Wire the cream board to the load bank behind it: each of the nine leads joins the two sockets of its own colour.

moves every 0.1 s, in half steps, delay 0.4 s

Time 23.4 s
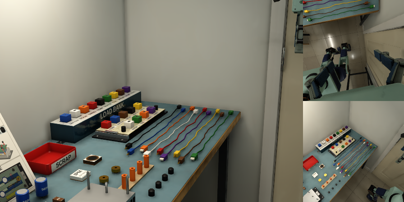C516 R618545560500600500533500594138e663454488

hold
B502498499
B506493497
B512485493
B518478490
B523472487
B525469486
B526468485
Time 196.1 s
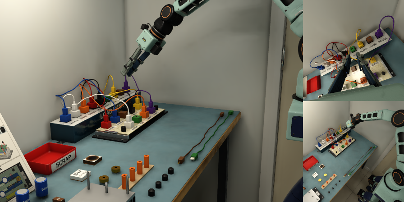C516 R478573620440579513559533574023e585474570

R561518383448526485500
R559520387449526483500
R560522388451526479500
R561526385452528477500
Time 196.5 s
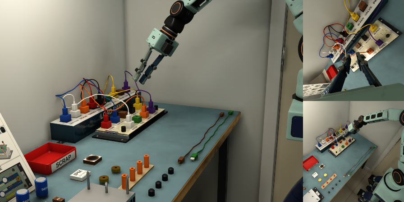C516 R491575595447584493574550544023e591466563

R559530387452528477500
R557536391455526477500
R554542393455524474500
R552552394455524471500
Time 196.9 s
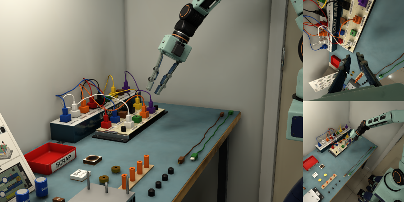C516 R505581567456585470588547504023e593462558

R549560402460524470500
R545570410461522469500
R534572423466518473500e464558558
R523564447475512481500e470558553
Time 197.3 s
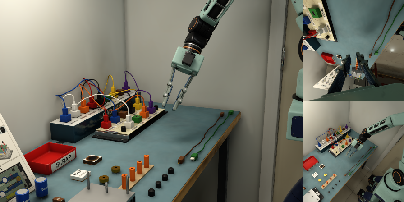C516 R517591544464579451593526474023e592464560

R514550469486508488500e475546537
R507532482494504492500
R502518493
R502506499500500500500
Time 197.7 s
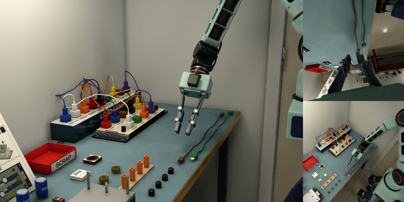C516 R523604530470573438591503460023e585475571

hold
R500500500
hold
hold
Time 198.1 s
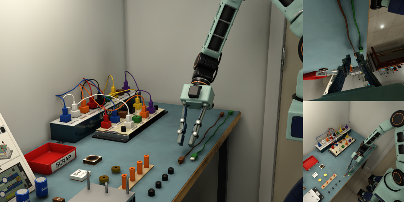C516 R524609528472572437591499458023e582479574

R495500491
R493502480
R490506467498502501500
R488510461
R485516461498502501500
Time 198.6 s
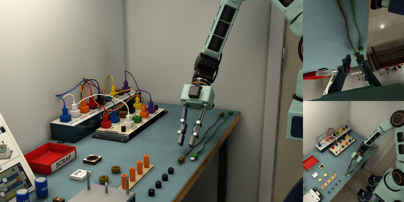C516 R524609527472572437591499458023e582479574

R486522463
R491524475
R495520486
R498512494
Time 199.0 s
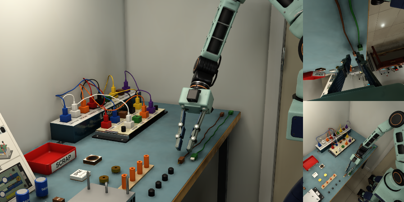C516 R521612518470571436590499457023e579483575

R499504498
R499504498500500500477
hold
hold
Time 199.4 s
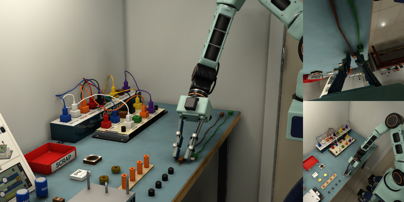C516 R520615516470571436590499457023e577487578

hold
hold
hold
hold
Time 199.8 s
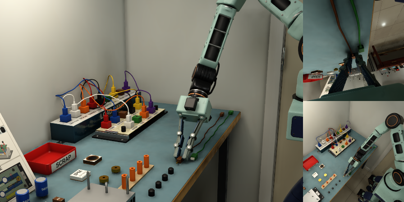C516 R520615516470571436590500457013e577487578

hold
R495486509502498503500
R486466521508496507500
R478442537518490514500
R471426548528482524500
R465416557536478528500
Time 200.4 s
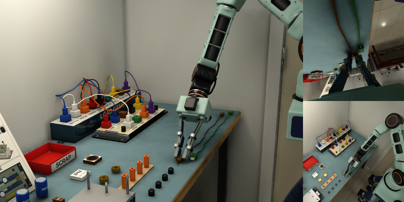C516 R520615516470571436590500457013e577486577

R463418561539478528500
R463422566539476528500
R464428571541474527500
R462432579542474526500
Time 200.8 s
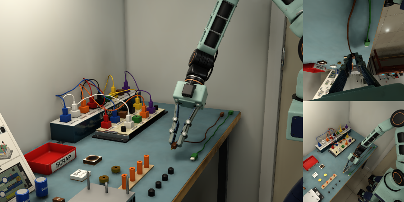C516 R514601525466577446593519468013e584470565

R464442581543474523500
R463452589544474522500
R462462592545474519500
R459472594545474516500
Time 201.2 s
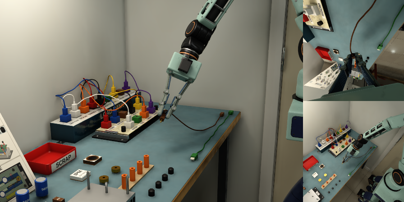C516 R505583542457583466589546499013e593459552

R456480594545474516500
R453486597547474515500
R451492598548474513500
R447504591549474511500
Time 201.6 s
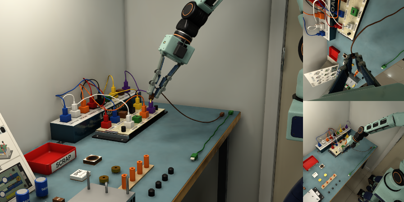C516 R497574562450585485579552533013e595457549

R445514590550476509500
R447528586550476507500
R449544582549478505500
R457564563548480503500
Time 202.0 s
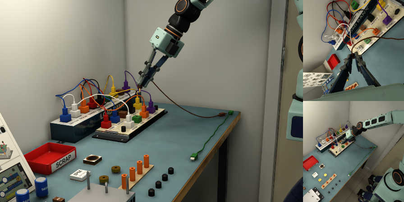C516 R486572583443582503563541566013e590461554

R468580544545480503500
R484578525534486502500
R494568512520494500500
R500544503507498500500
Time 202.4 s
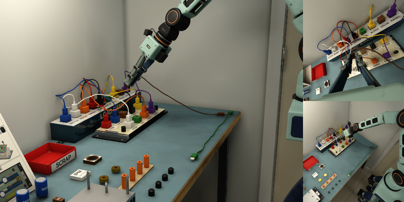C516 R476579599439577520550518585013e578470559

R502524499
R502510499500500500500
hold
hold
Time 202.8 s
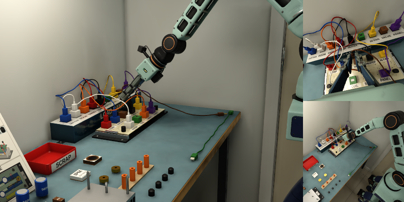C516 R473595604436571530542499591013e569478562

hold
hold
R500504500502500499500
R501508502
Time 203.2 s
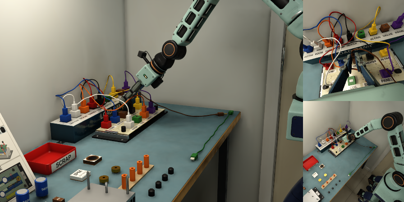C516 R473597604436571530542499591013e568479562

R501510502503502498500
R501510502503502498500
R500510500503500498500
R501510502
R501508502
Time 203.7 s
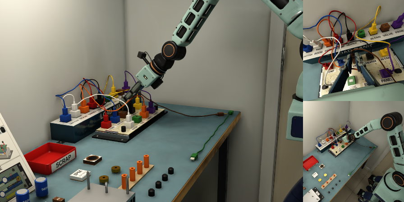C516 R473598604437571531542498591013e567479561

R503510500
R503514500499500498500
R503516500
R504518499499500496500
